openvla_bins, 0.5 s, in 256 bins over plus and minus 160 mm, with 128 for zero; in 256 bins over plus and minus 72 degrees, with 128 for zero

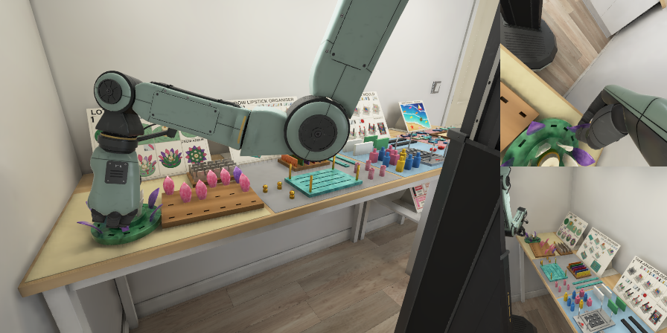R -282 111 506, -44 62 65, 25 78 -58, 0, tips 19 46 148, 22 65 150, 8 54 76, -14 51 67. Base. Camera 357, -2 -93 -36

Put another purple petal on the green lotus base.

127 130 130 128 128 128 0 128 128 128 128 128 128 128 128 128 128 128 128 128 128 128
